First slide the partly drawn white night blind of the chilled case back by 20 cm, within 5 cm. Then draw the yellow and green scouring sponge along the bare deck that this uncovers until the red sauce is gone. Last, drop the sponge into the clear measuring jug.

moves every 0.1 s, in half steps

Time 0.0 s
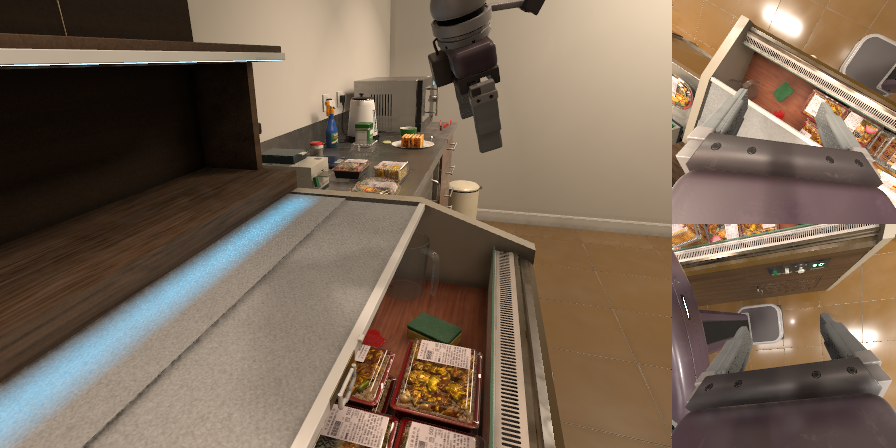C522 R643523361458590509528503596094e667427302 L550526398533590528499530404094e559430336

R503498496 L503498496500500500460
L493512483497492506460
L480534459490480513460
L469554437485468520460
L461564423484462524460
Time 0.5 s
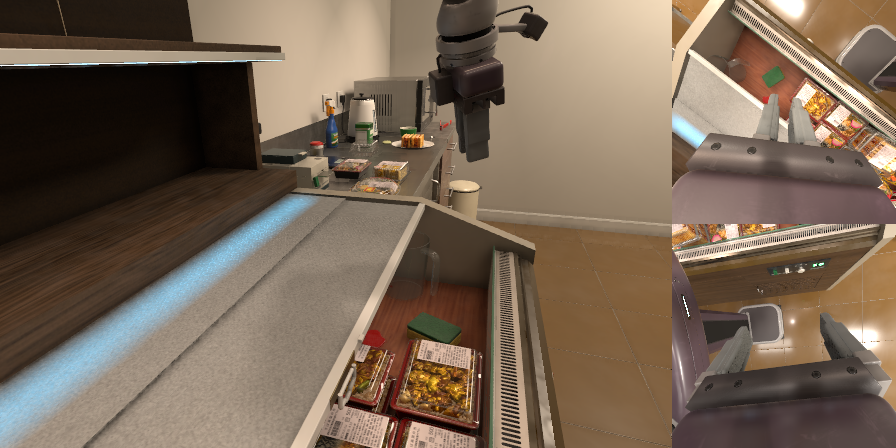C522 R643522361458590509528503596094e667427302 L545535389520595525512523403007e560429335

L458568417486460526482
L458570415490460527500
R500500498 L458570419494460527500
L458570419496460526500
L461564423499462522500
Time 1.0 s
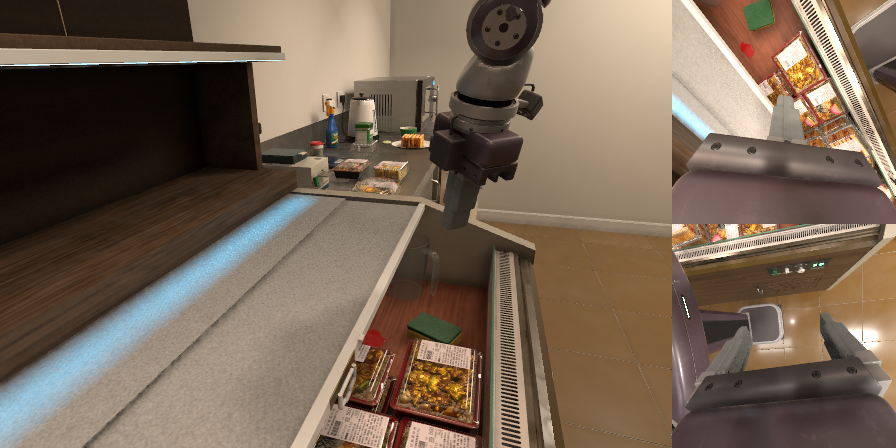C522 R643523361458590509528503596094e667427302 L534553369491597520541523412000e557431335

L465558426501466520500
L470552431504468517500
Re502500500 L468554428506466517500e517560456
Re500500502 L463562424507458517500e496560475
L461566423514454516500e466556495
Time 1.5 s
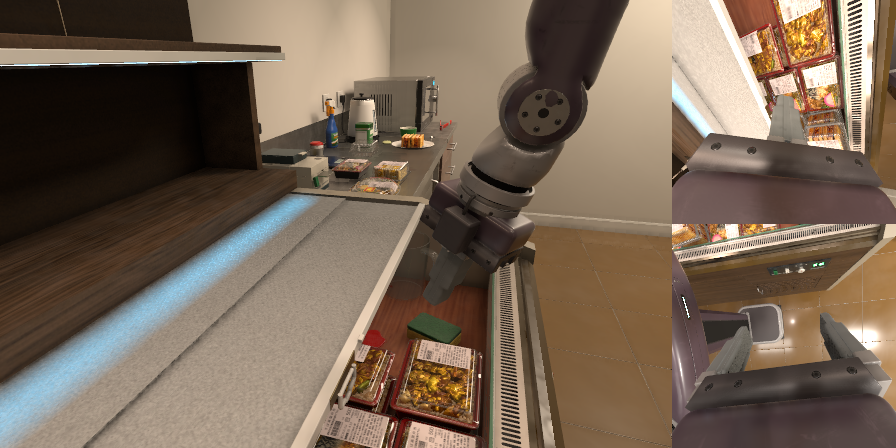C522 R643522361458590509527503596094e667427302 L525568350470593519563534430000e560447325

Re501502496 L459568421518450515500e438556507
L461564425519448511500e422560508
Re500498500 L462556433519448511500e423564502
Re500498500 L461548452517458509500e434560496
R502498498 L456540471511472508500
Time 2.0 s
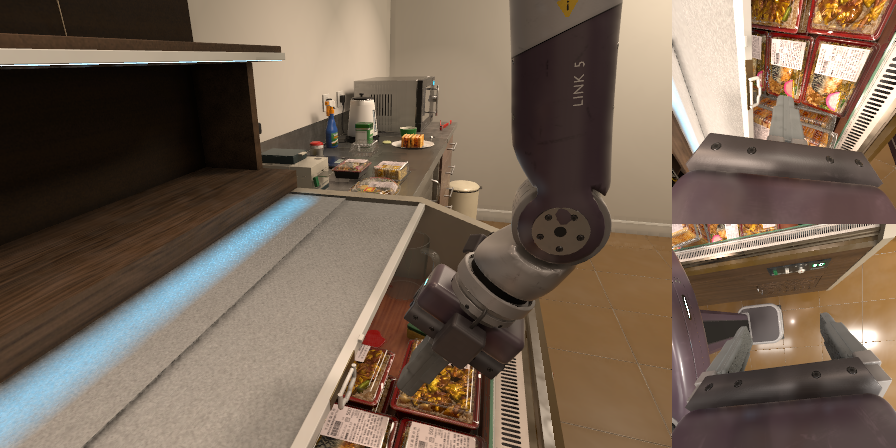C522 R643523361458590509528503596094e667427302 L515583335455587518581549467000e542462325

L449532492505486505500
L444526508
L438518519
L434512522
L425504527
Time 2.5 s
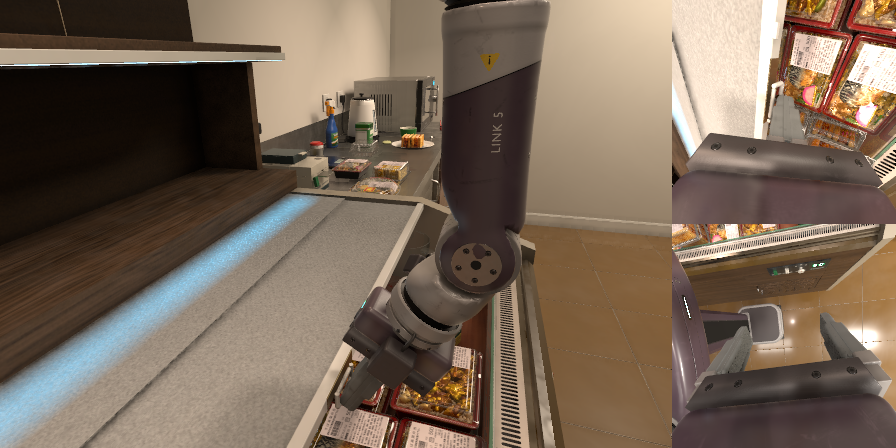C522 R643522361458590509528503596094e667427302 L499589339453587517582550471000e534470325

L417500530
L410498531
L408498533
L406498532
L408498531
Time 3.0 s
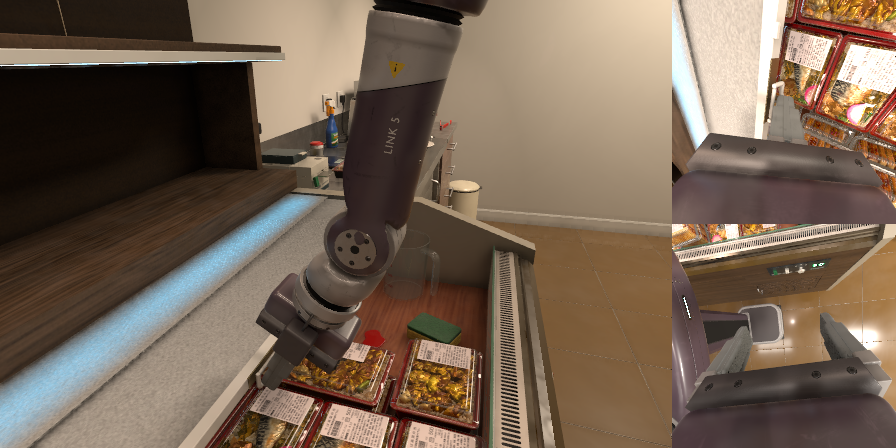C522 R643522361458590509528503596094e667427302 L476589347453587517582550471000e526473328

L413498529
L413498529500498502500
L423498527
L436498521
L466496509
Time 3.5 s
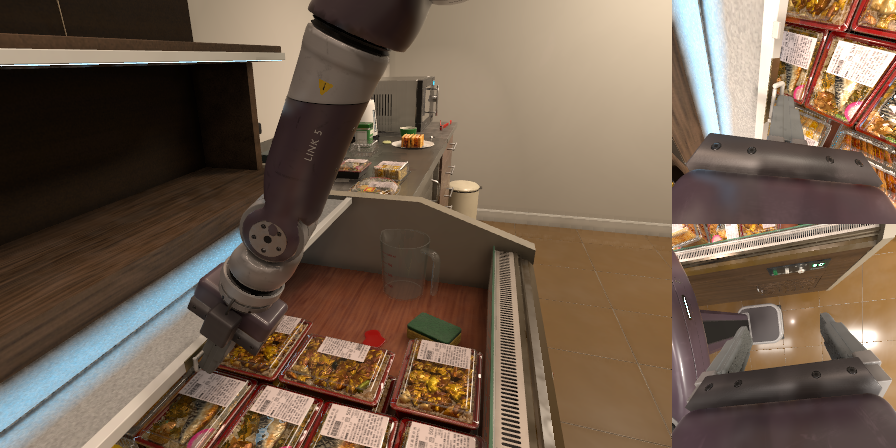C522 R643522361458590509528503596094e667427302 L456589354453587517582549471000e518480331

L498494498
L530484490
L552470488
L548472491
L525486496
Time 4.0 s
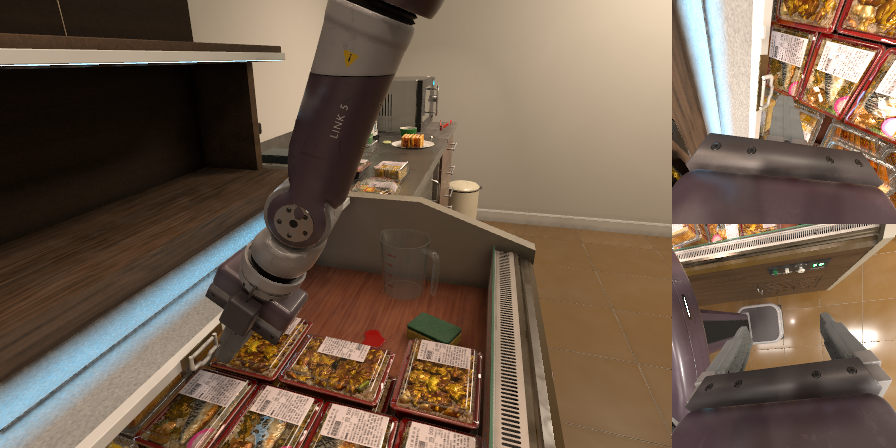C522 R643522361458590509528503596094e667427302 L464584353452586517581550471000e522474330

hold
hold
L530490517505494497540
L561480536511486494540
L581484551513480492540
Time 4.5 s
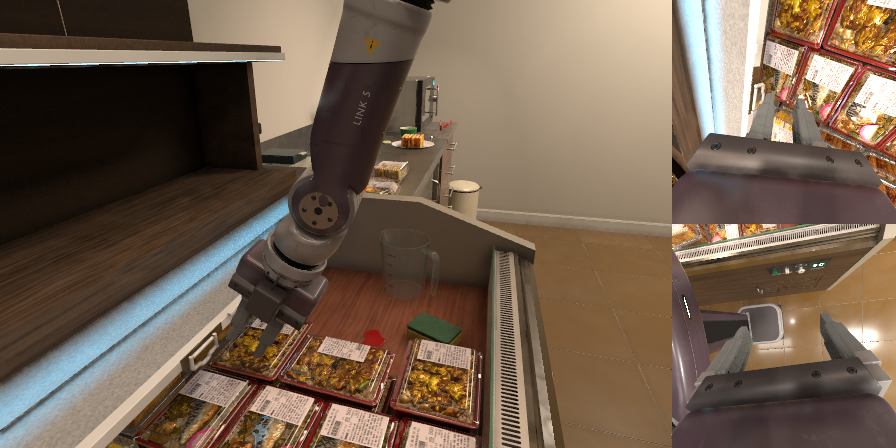C522 R643522361458590509528503596094e667427302 L471583357454587518585549479040e525471332

L590494560515478492540
L591504566516478490540
L588510570516478490526
L589512568516478490500
L591512568516478490500
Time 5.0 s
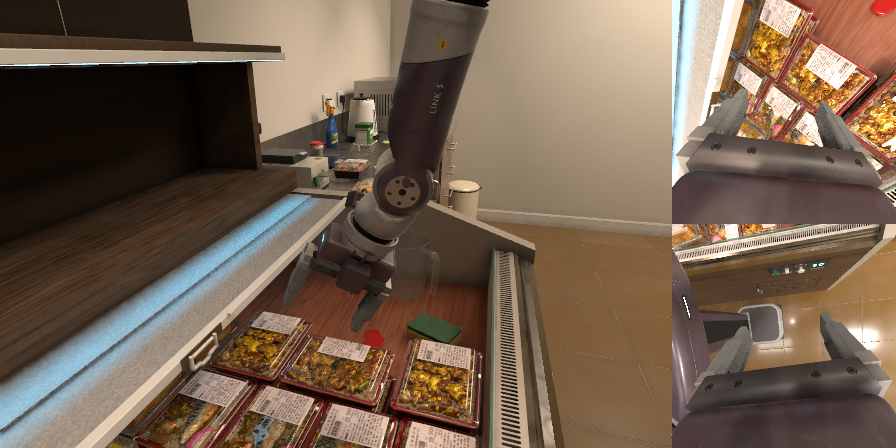C522 R643522361458590509528503596094e667427302 L494584375456588520590544503094e536469344

L591510568516478488500
L591510568516478488500
L591512568514478488500
L591512568514478488500
L590510570516478488500
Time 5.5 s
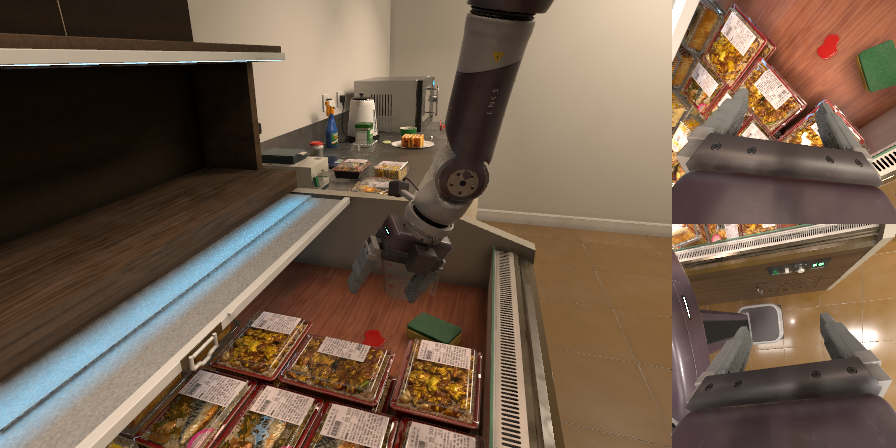C522 R643523361458590509528503596094e667427302 L517588393460589522590534527094e549470358

L591510568516476488500
L591512568514476488500
L591514568514478488500
L587522568514476488500
L579534567516474486500
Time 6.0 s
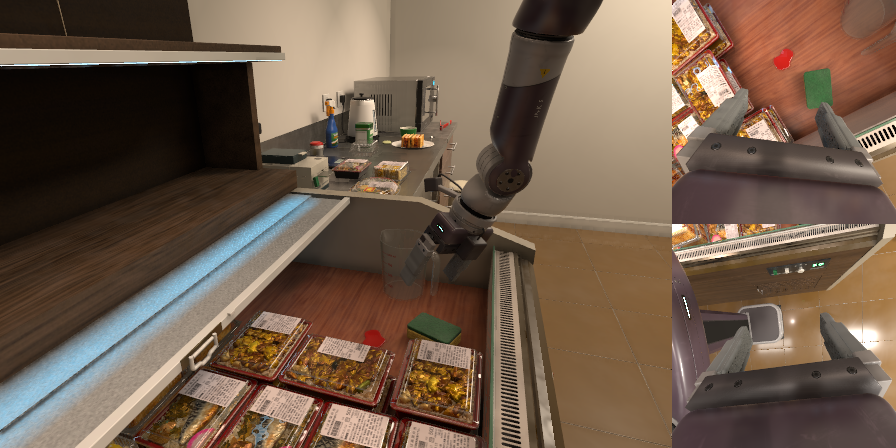C522 R643523361458590509528503596094e667427302 L539593410463590524584521550094e564475370

L563554564517472484500
L548574558517470484500
L525586546517472484500
L507590533514476486500
L495576519512480490500
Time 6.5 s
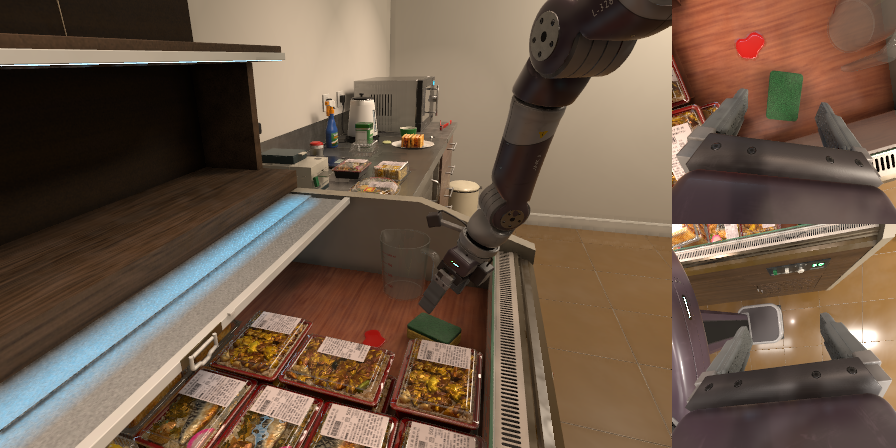C522 R643523361458590509528503596094e667427302 L546614423468591526570504571094e569495378

L492556513509486493500
L495528505
L498508502
L500498500
hold
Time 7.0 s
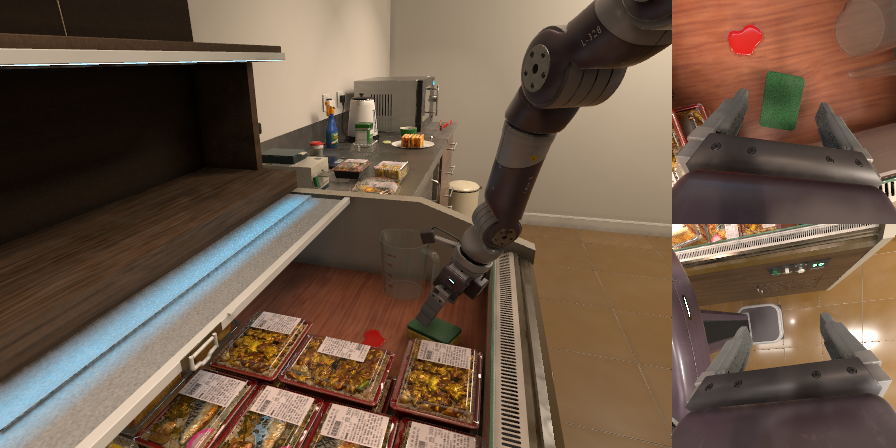C522 R643522361458590509528503596094e667427302 L545619424468591528567501574094e568504378

hold
hold
L501496496
hold
hold
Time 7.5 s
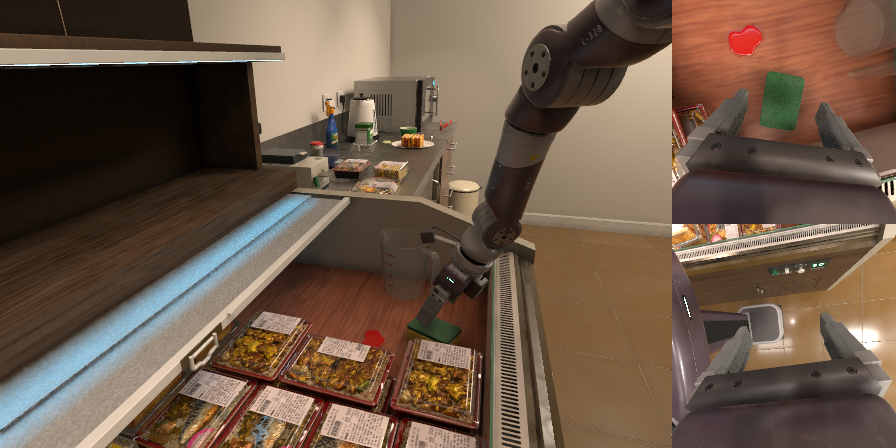C522 R643523361458590509528503596094e667427302 L545619424468591528567501574094e568504378

hold
L496516499
L492536501
L489546504
L489544504
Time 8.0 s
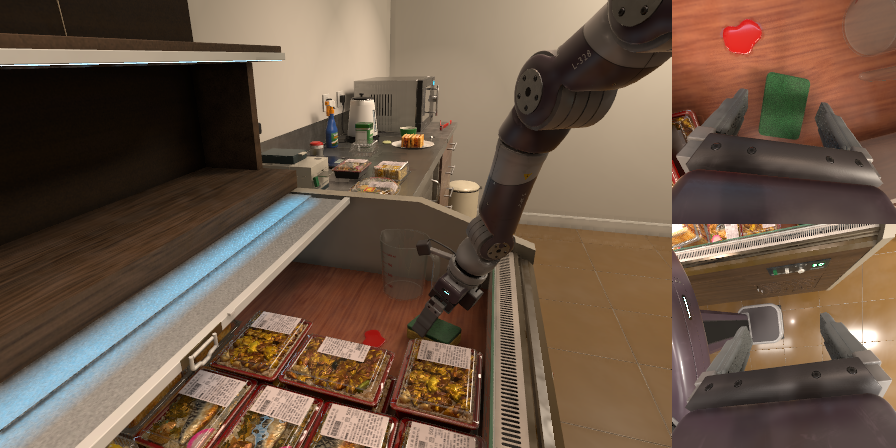C522 R643523361458590509528503596094e667427302 L543627425468591527567501574094e567510378

L490540502
L491534503
L496520501
hold
hold
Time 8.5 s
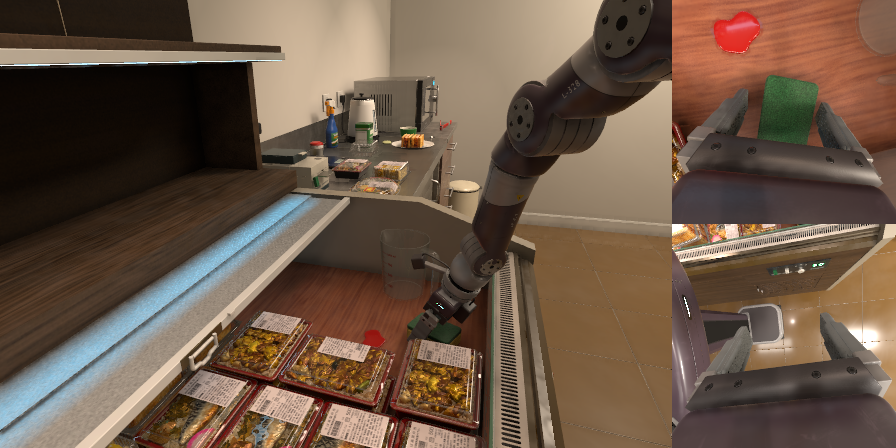C522 R643523361458590509528503596094e667427302 L542633425468591528567501574094e565518379

hold
L500496498500500500460
L500496498500500500460
L500498498502500500469
hold
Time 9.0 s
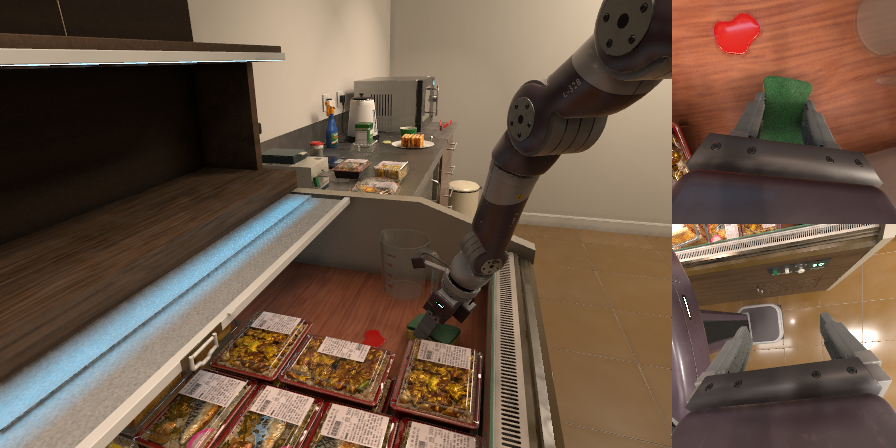C522 R643522361458590509528503596094e667427302 L542633426468591528567500574049e565518378

hold
hold
hold
hold
L498494498500504500500
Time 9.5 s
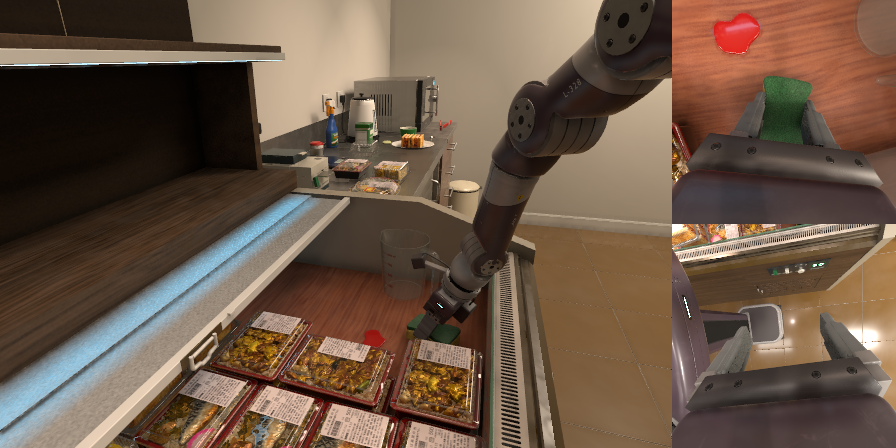C522 R643523361458590509528503596094e667427302 L542633426468591528567500574049e565518378

L478476499500516500500
L451458501500528500500
L425462501500538500500
L411478499500542500500
L405492500500542500500
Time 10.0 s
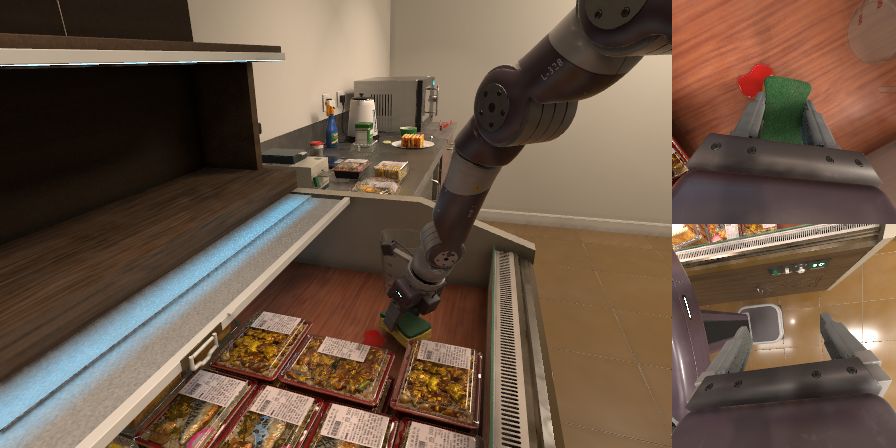C522 R643522361458590509528503596094e667427302 L525627426479591536586500551049e553514373

L407498500500540502500
L423500500500532502500
L441498499500524500500
L468496499502514500500
hold
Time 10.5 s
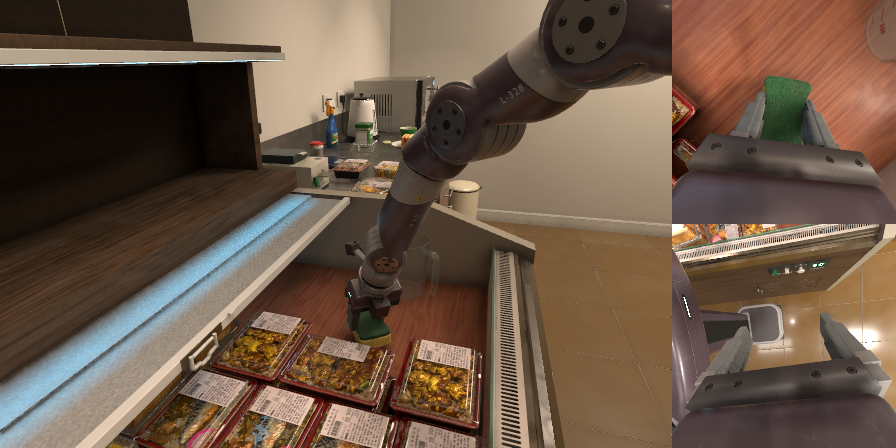C522 R643522361458590509528503596094e667427302 L510627427488591540595500530049e538517369

L500496498
hold
L502500498
L504512503
L505526505
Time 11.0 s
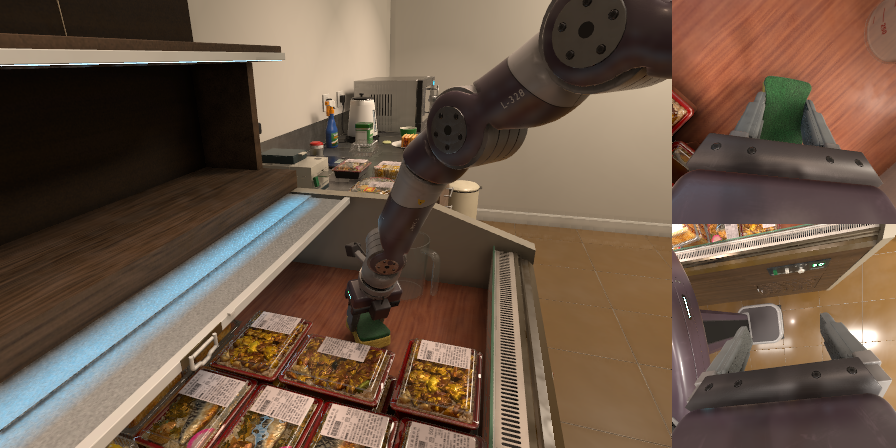C522 R643522361458590509528503596094e667427302 L510629427487591540595500530049e539519369

L506532503
L504528503500500500500
L504514503
L502506502
hold
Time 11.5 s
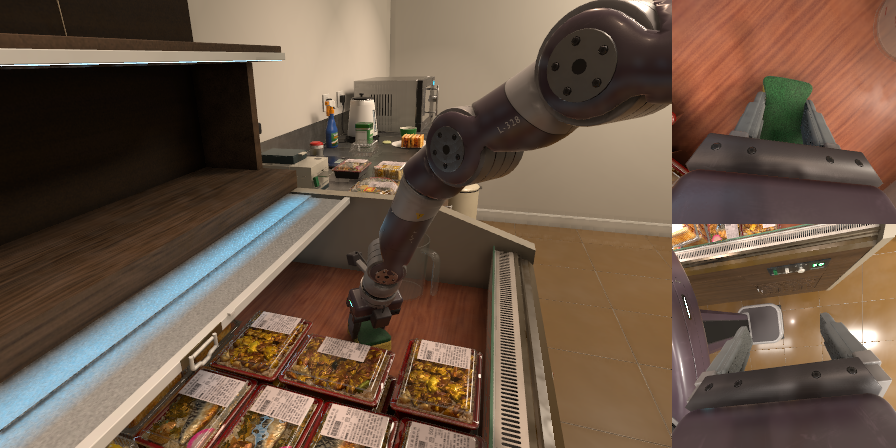C522 R643522361458590509528503596094e667427302 L511634428487591540595500530049e539524371

L499502504
hold
L502498502
L506486501
L512476500
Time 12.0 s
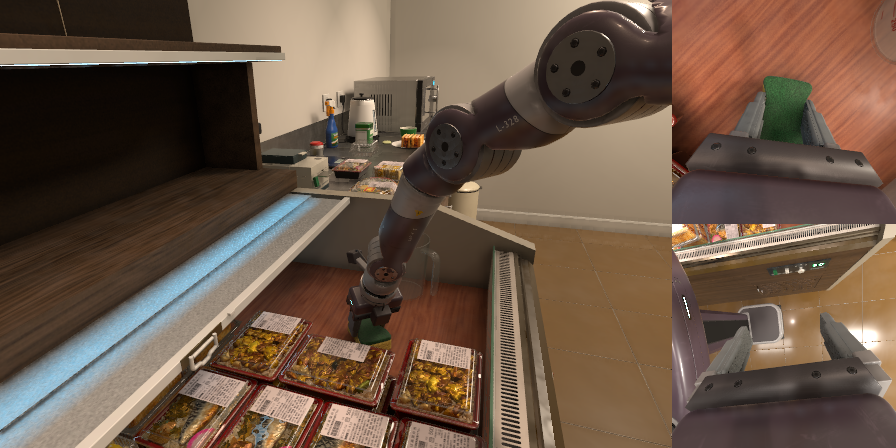C522 R643523361458590509528503596094e667427302 L511633429487591540595500530049e539524371

L524482500
L533494499
L525510496
L509518495
L500514498
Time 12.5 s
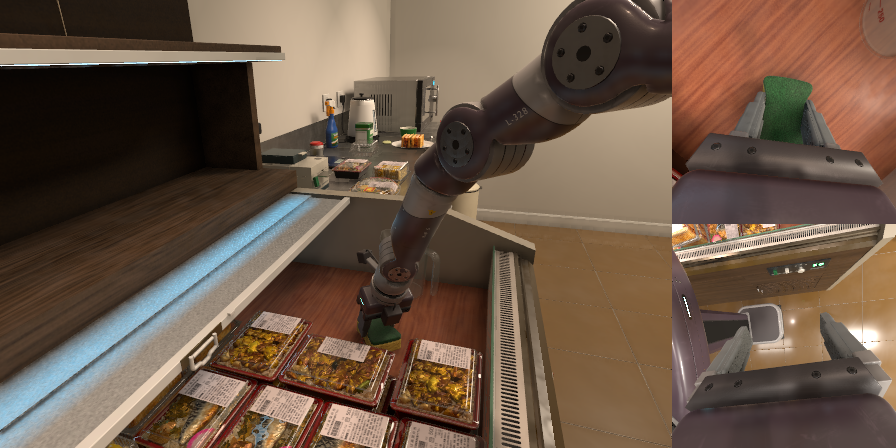C522 R643522361458590509528503596094e667427302 L516634429487591540595500530049e542523372

L500504500
L500502502
L499502506
L494502513
L491500521
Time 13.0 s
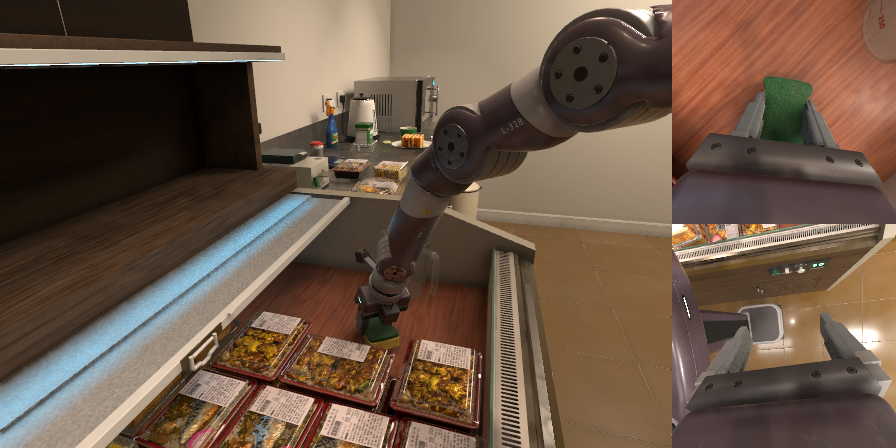C522 R643522361458590509528503596094e667427302 L515634432487591540595500530049e541524373

L485500530
L482500536
L483500532
L487500522
L493500493
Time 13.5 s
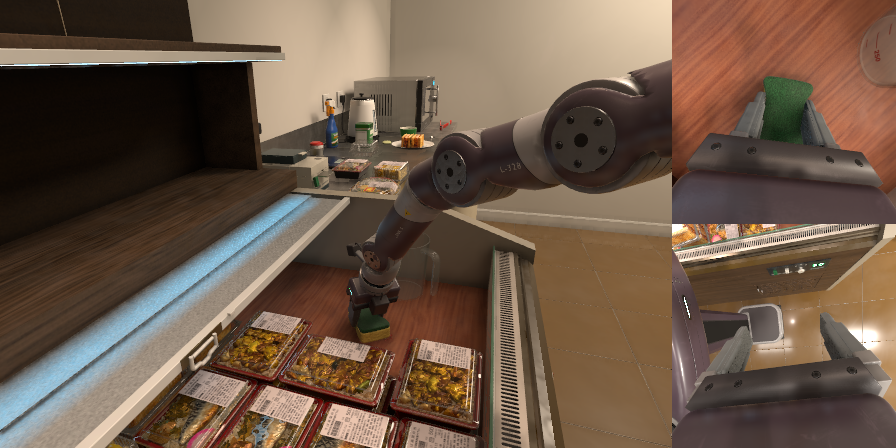C522 R643522361458590509528503596094e667427302 L511634439488591540595500530049e541532373

L501500464
L508500451
L509500451500500500500
L512500449e495474491
Re499496506 L514500448e501484482
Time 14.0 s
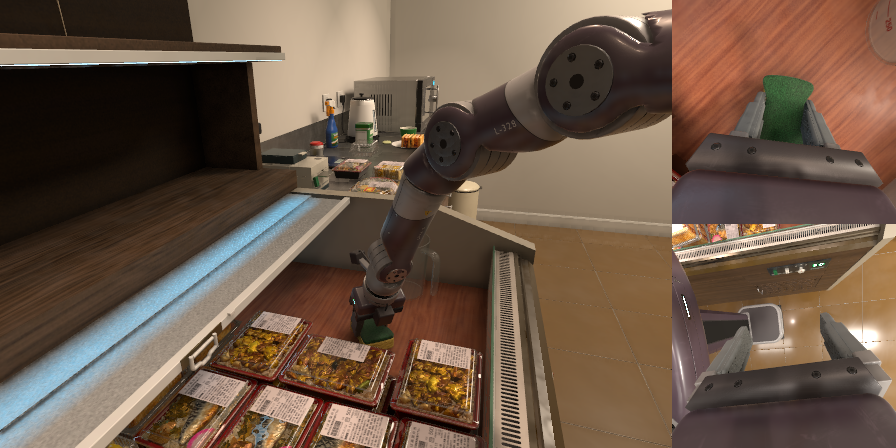C522 R643522361458590509527503596094e667426302 L513634429487590541595500530049e539523373

L515502444
L519502442
L510500473
L498502514
L493502533
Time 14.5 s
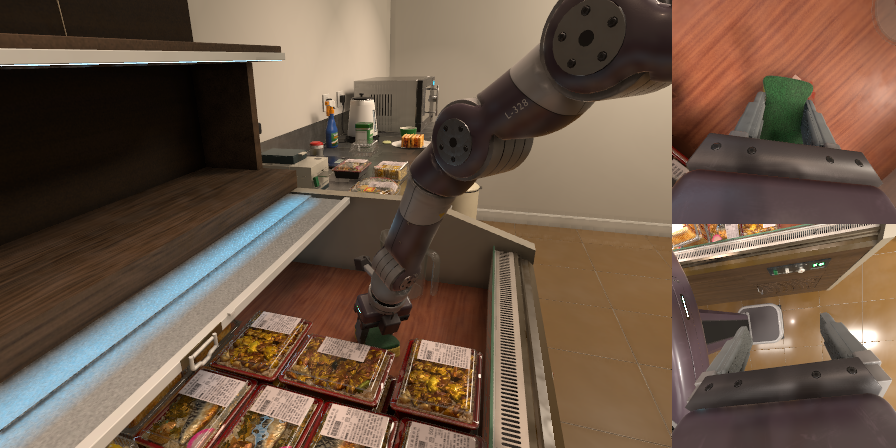C522 R643522361458590509528503596094e667426303 L514634425487591540595500530049e540522369

L490500537
L493500535
L493500533
L493488535
L490472541498500500500
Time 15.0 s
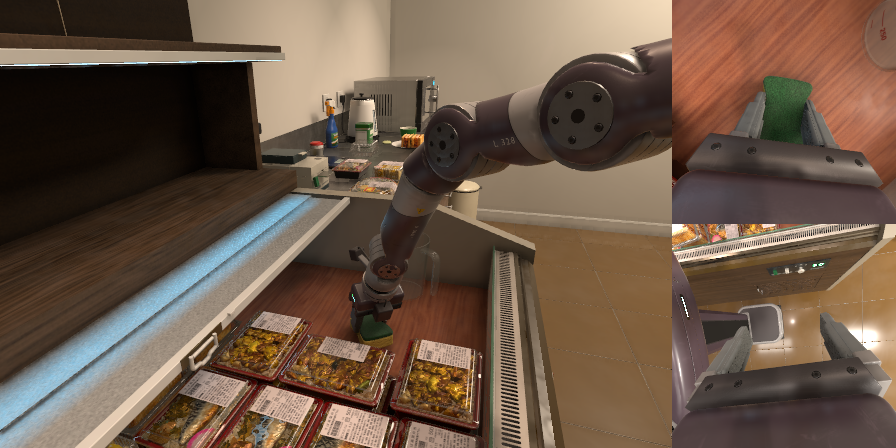C522 R643522361458590509528503596094e667426303 L512633434488590541595500530049e539524374

L497448534
L512426514
L540422504
L565436500502500500500
L581448498
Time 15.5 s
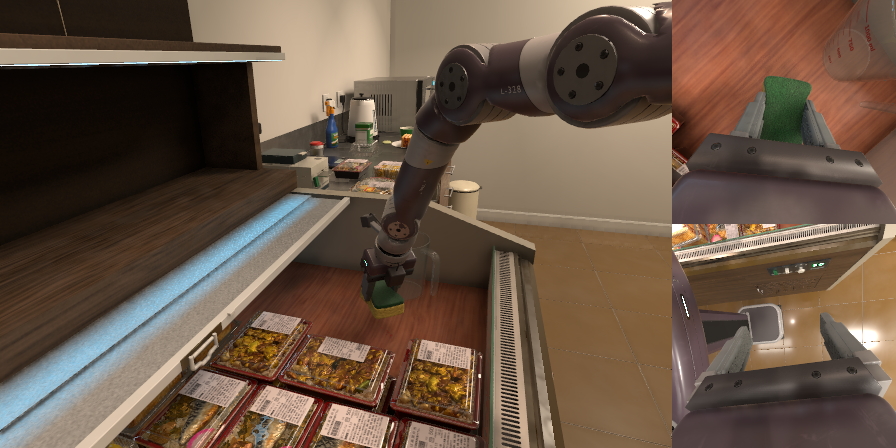C522 R643522361458590509528503596094e667426302 L520617439487591540595500530049e543508380

Re500504498 L588452495
L584456495
L577464487
L551466496
L523490493
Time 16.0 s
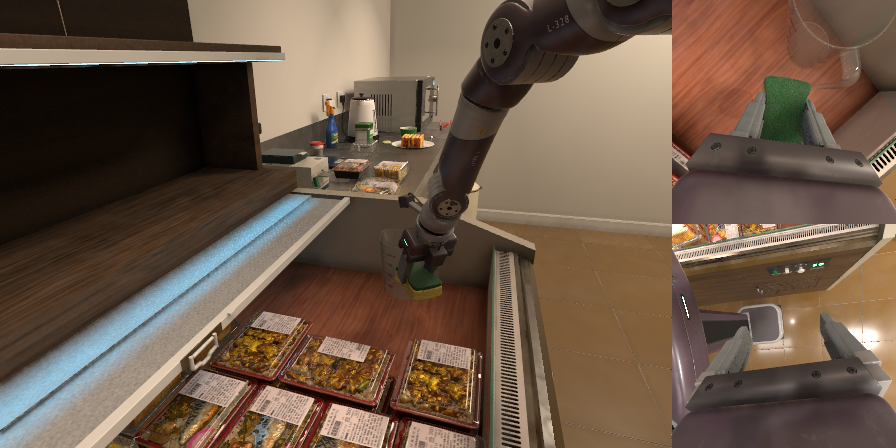C522 R643522361458590509528503596094e667427302 L537608439487590541595500530049e555497379

hold
L501500496
hold
hold
hold
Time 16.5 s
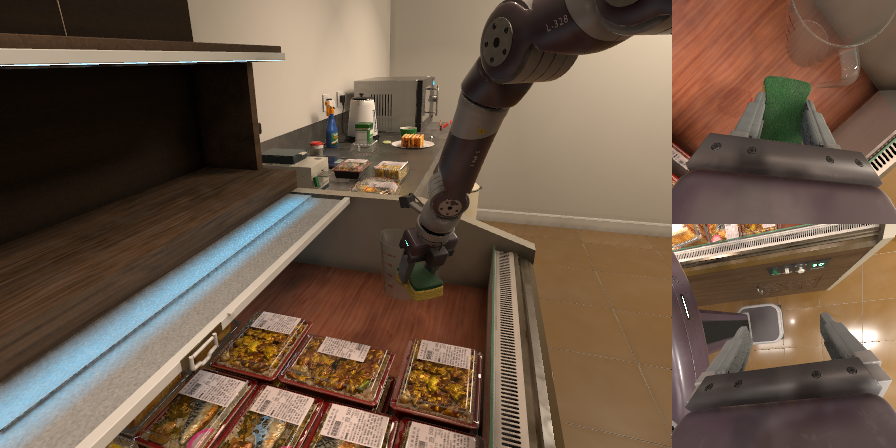C522 R643522361458590509528503596094e667427302 L537608439487591540595500530049e555497380

L503496494
hold
hold
L498500498
L478520497
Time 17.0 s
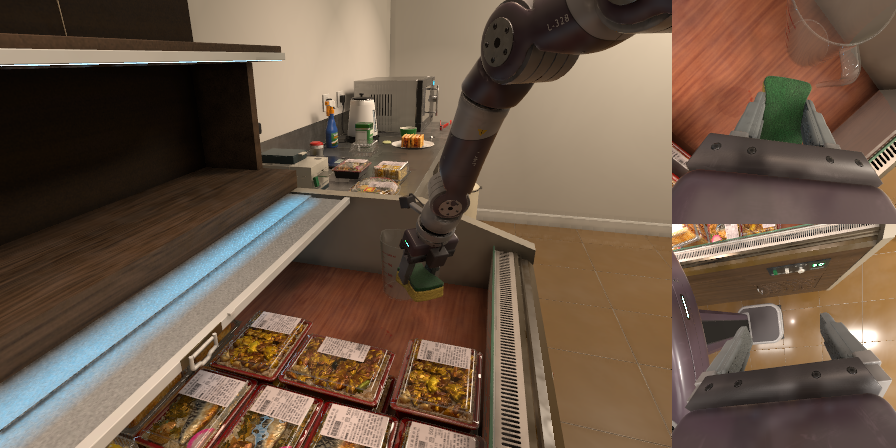C522 R643522361458590509528503596094e667427302 L537609439487591540595500530049e555497379

L456542497
L440560497
L434566498
L442566495
L453564493
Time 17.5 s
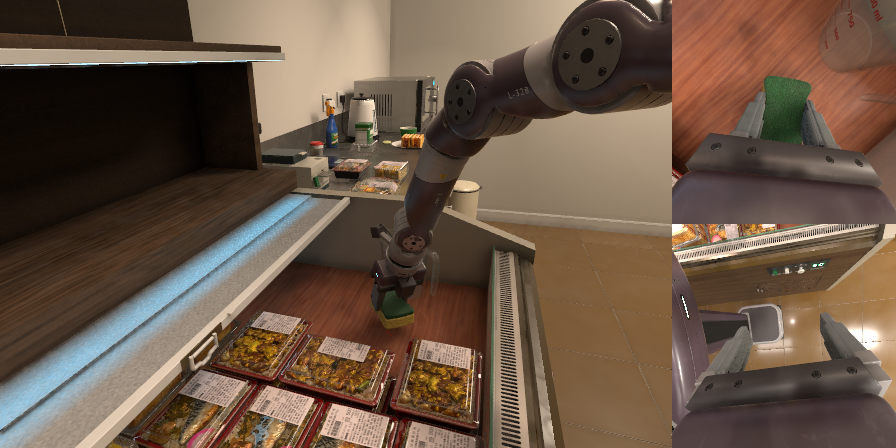C522 R643522361458590509528503596094e667427302 L522625438488591540595500530049e546512379

L475558492
L492550489
L502530484
L508510477
L512504463
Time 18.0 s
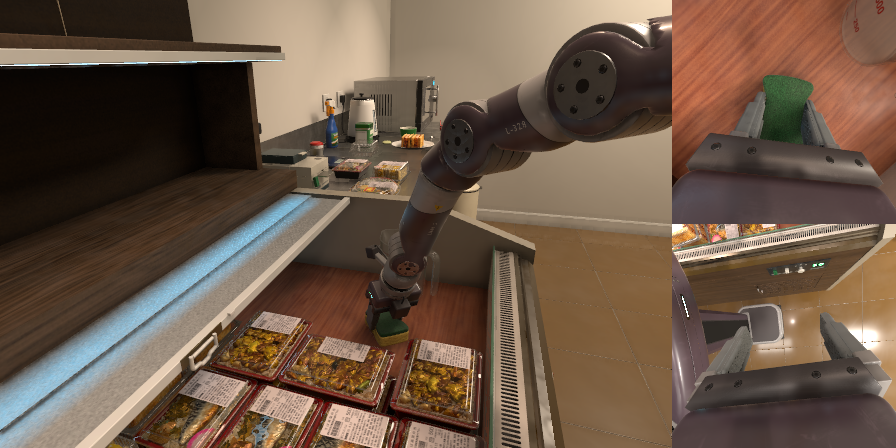C522 R643523361458590509528503596094e667427302 L521634434487590541595500530049e544523376

L513502455
L512500463
L503500490
L495502517
L492502527
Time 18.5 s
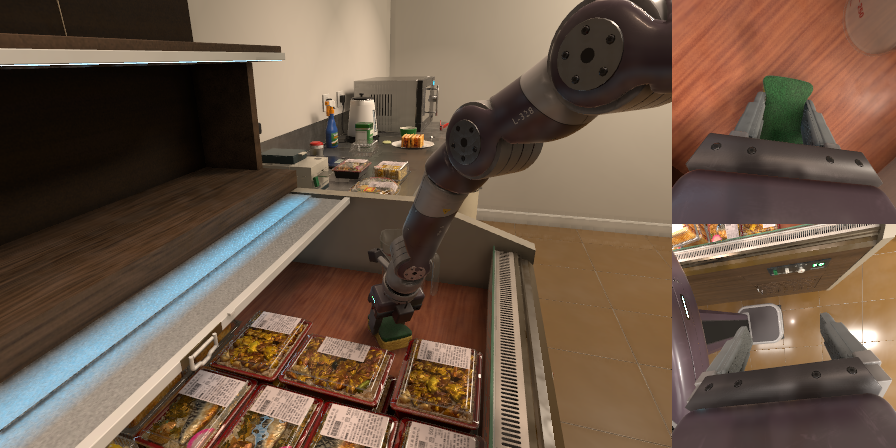C522 R643522361458590509528503596094e667427302 L521634432487591541595500530049e545523374

L494500529
L494500527
L493496531
Re500500500 L488492539e509540493
L489478533
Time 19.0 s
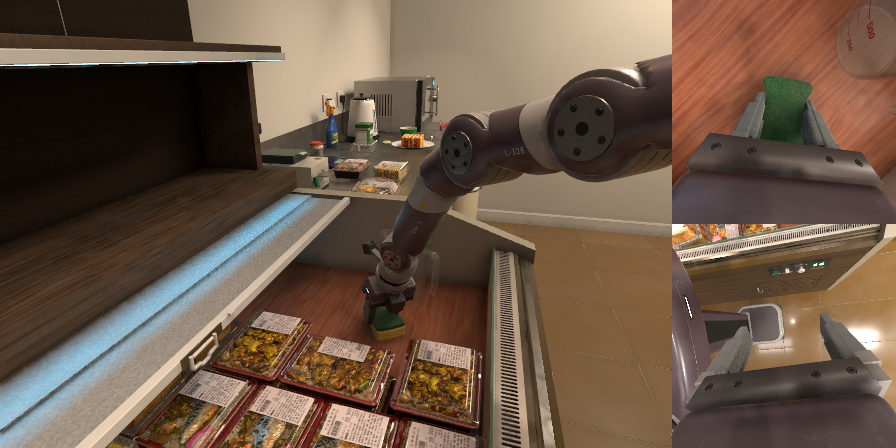C522 R643522361458590509528503596094e667428301 L519633441488591541595499530049e545527377

L489458517498498502500
L505456507504498503500
L512456504510498503500
Re500500498 L514464498511496506500e510460503
Re500502500 L511466494509496505500e516476486
